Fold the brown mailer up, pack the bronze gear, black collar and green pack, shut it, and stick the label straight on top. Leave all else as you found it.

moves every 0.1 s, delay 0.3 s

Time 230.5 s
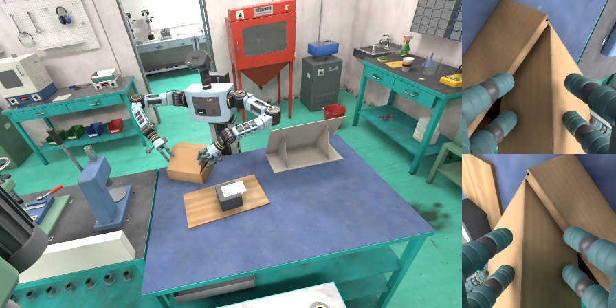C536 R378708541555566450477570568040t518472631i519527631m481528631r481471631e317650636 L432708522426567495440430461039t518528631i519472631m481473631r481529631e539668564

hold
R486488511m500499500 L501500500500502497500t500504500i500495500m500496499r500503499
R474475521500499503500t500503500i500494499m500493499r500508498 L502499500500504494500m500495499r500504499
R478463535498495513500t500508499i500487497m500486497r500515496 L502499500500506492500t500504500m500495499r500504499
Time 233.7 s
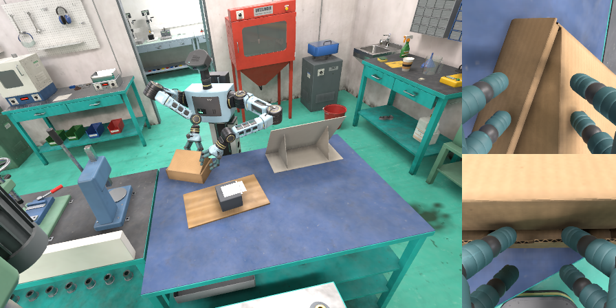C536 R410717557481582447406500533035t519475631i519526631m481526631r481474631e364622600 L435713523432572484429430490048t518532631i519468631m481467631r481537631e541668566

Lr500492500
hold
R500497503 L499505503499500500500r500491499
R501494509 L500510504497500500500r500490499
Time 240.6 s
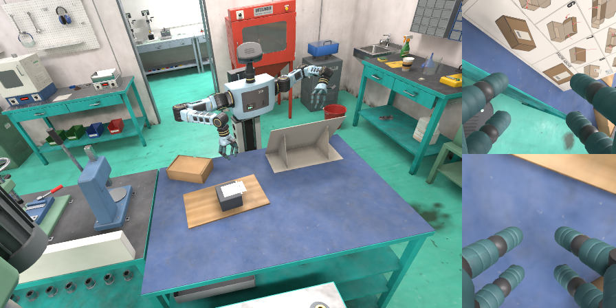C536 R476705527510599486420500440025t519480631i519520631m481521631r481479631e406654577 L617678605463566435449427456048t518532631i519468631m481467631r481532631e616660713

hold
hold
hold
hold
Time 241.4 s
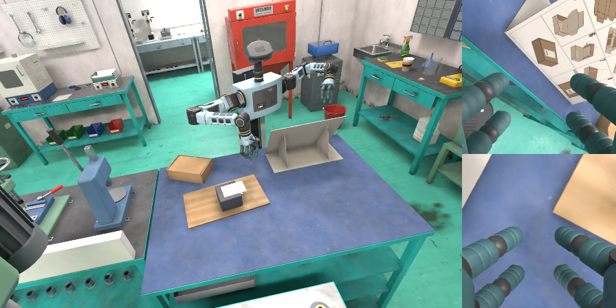C536 R501705522512598487427500431025t519480631i519520631m481521631r481479631e427654564 L632678616470566431453427450048t518532631i519468631m481467631r481532631e621660723

R498496480496506510500
R497492459492513521500
R497489442489518529500
R497488437487520532500
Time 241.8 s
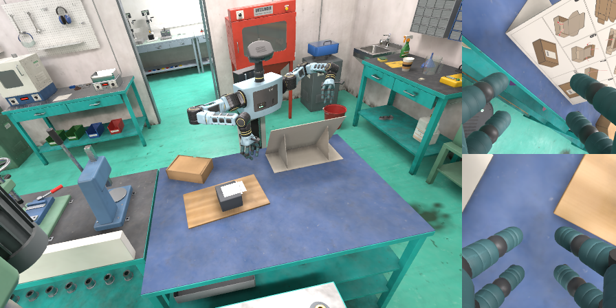C536 R501705522512598487427500431025t519480631i519520631m481521631r481479631e427654564 L633678616470566431454427450048t518532631i519468631m481467631r481532631e621660723

R496488436487520532500e575470469
R495487436486520532500e581478474
R495488436486520532500
R496488437486519532500
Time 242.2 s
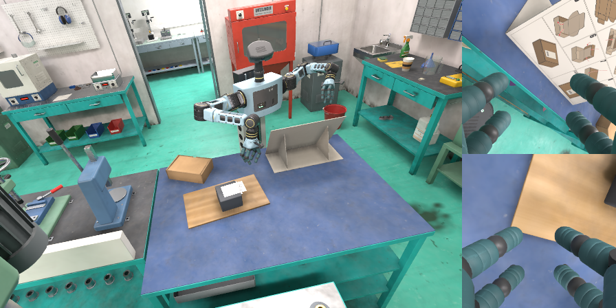C536 R499703506482596480420474445025t519480631i519520631m481521631r481479631e442643554 L633678616470566431454427450048t518532631i519468631m481467631r481532631e621660723

R497490446487516528500
R498492458489512522500
R498494476493507513500
hold
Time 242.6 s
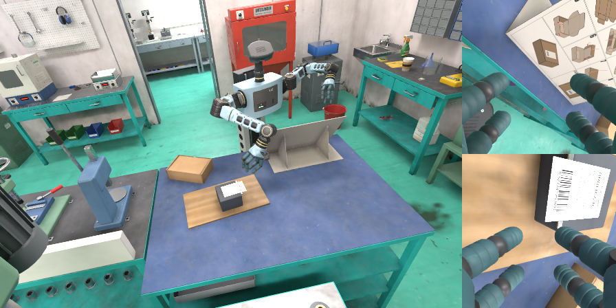C536 R495699484444580478426440469025t519480631i519520631m481521631r481479631e469639545 L633678616470566431454427450048t518532631i519468631m481467631r481532631e620660723

hold
hold
R499500500499499501500
hold
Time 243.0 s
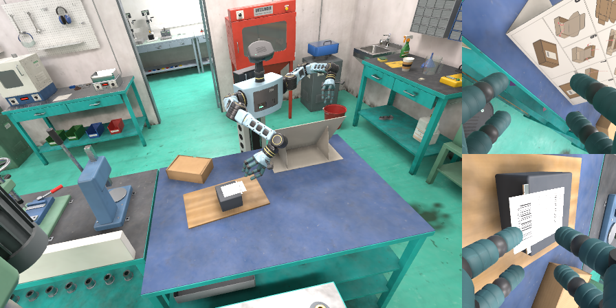C536 R494696474427566480437425482025t519480631i519520631m481521631r481479631e487645543 L633678616470566431454427450048t518532631i519468631m481467631r481532631e620660723

hold
R499514501
R499529501e501520496
R499541501
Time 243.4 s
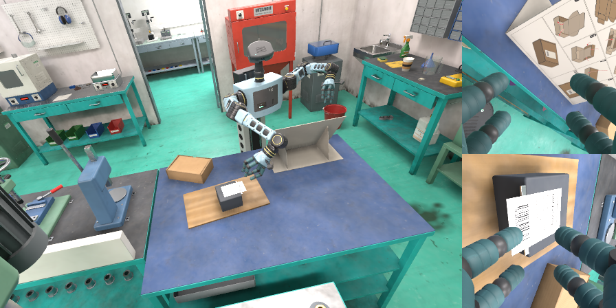C536 R494696473427565479438424482025t519480631i519520631m481521631r481479631e487645543 L633678616470566431454427450048t518532631i519468631m481467631r481532631e620660723

R498543501
R497534501499500500500
R495522500t500501500i500499500m500498500r500501500
R489511498t500504499i500494498m500493498r500507498
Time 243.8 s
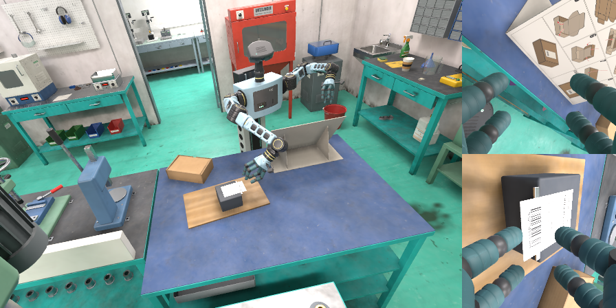C536 R494704473426564479438423482025t519480631i519520631m481521631r481479631e487650542 L633678616470566431454427450048t518532631i519468631m481467631r481532631e620660723

R482505495t500505500i500495500m500495500r500505500
R478501494t500501500i500499500m500499500r500501500
R480500494t500504498i500494498m500494498r500506498
R486499497t500501500i500501500m500500501r500500501
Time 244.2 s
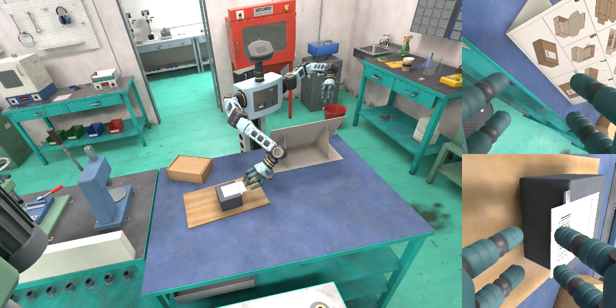C536 R493713473426564479439423483023t519481631i519519631m481519631r481480631e487655541 L633678616470566431454427450048t518532631i519468631m481467631r481532631e620660723

Rt500505499i500493498m500493498r500507498
Rt500508498i500488496m500488496r500512496
Rt500502501i500498502m500497501r500503501
Rt500502501i500500502m500499502r500501502
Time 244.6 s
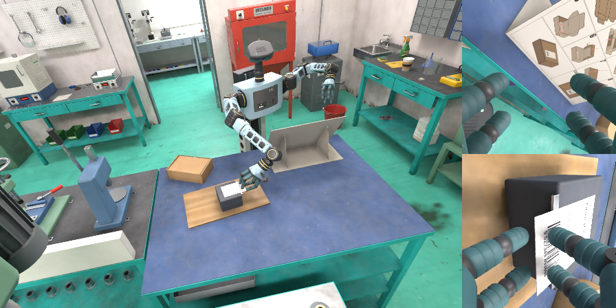C536 R487714471426564479438423483014t519485630i519514630m481514630r481485630e483654541 L633678616470566431454427450048t518532631i519468631m481467631r481532631e620660723

Rt500497502i500505503m500504502r500496502
Rt500502499i500496498m500496498r500504498
Rt500507496i500488494m500488494r500512494
Rt500511494i500483491m500483491r500517491
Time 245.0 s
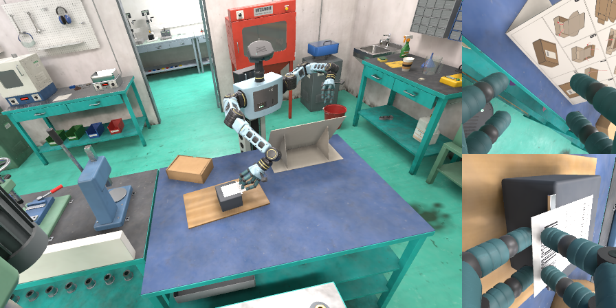C536 R487713471426564478438423483006t519489631i519510630m481510630r481489630e483654541 L633678616470566431454427450048t518532631i519468631m481467631r481532631e620660723

Rt500509496i500486493
Rt500507497r500513494
Ri500488494
hold
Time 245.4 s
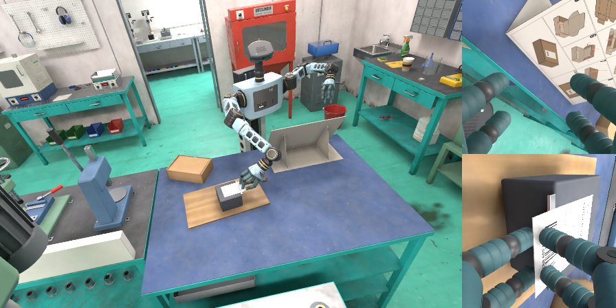C536 R486713471426564479438423483000t519491629i519508629m481508629r481492629e483654541 L633678616470566431454427450048t518532631i519468631m481467631r481532631e620660723

hold
R499492501
R500481501
R503466502
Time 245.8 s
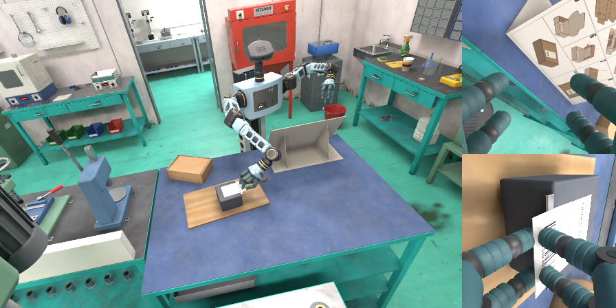C536 R486713471426564478439423483000t519492628i519507628m481507629r481493629e483654541 L633678616470566431454427450048t518532631i519468631m481467631r481532631e620660723

R509454504m500488494
R514444507i500490496
R515439510
R513438516
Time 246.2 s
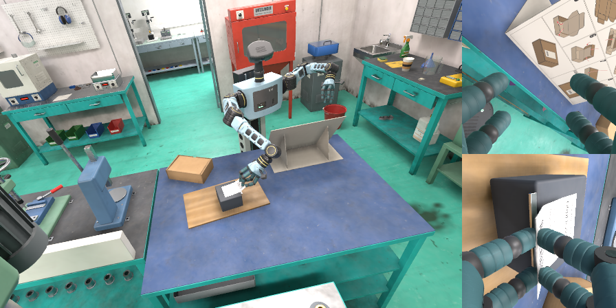C536 R487706471426564478438423483000t519493628i519505628m481506628r481494628e482651541 L633678616470566431454427450048t518532631i519468631m481467631r481532631e620660723

R510439523
R507441528
R506442532
R508446538e492466515
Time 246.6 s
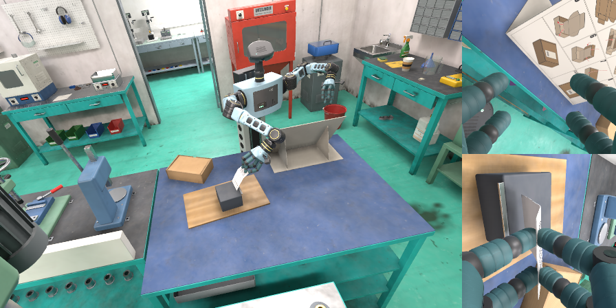C536 R492686475427564478438423483000t519493628i519505628m481506628r481494628e482642543 L633678616470566431454427450048t518532631i519468631m481467631r481532631e620660723

R510453545e495459521
R511466553e497456525
R512478559501501501500e498459527
R512491564e497465526
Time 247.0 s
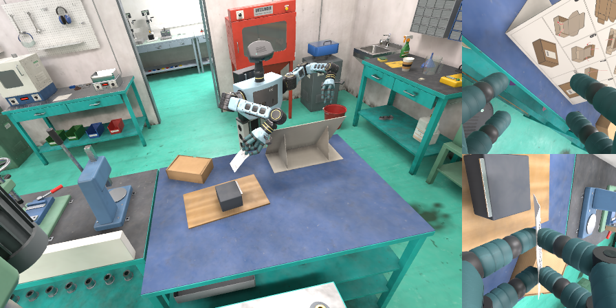C536 R495668485427564477438423483000t519493628i519505628m481506628r481494628e478632547 L633678616470566431454427450048t518532631i519468631m481467631r481532631e620660723

R512499565e499471524
R512504566e500476522
R513505566e502479520
R513506566e505482519
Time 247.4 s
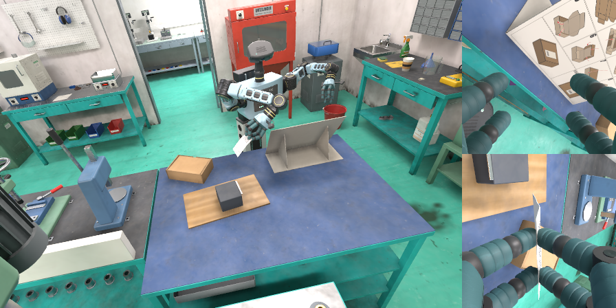C536 R501660504426563477439423483000t519493628i519505628m481506628r481494628e476618556 L633678616470566431454427450048t518532631i519468631m481467631r481532631e621660723

R513506566e507484517
R513506566e509487516
R513506564e511488515
R511505555
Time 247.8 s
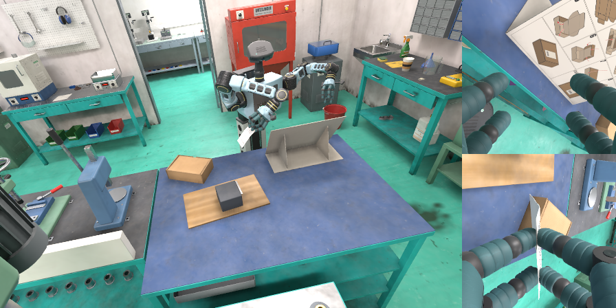C536 R506662526426563477439423483000t519493628i519505628m481506628r481494628e476610563 L633678616470566431454427450048t518532631i519468631m481467631r481532631e621660723

R508504543
R504503526
R501502513
hold
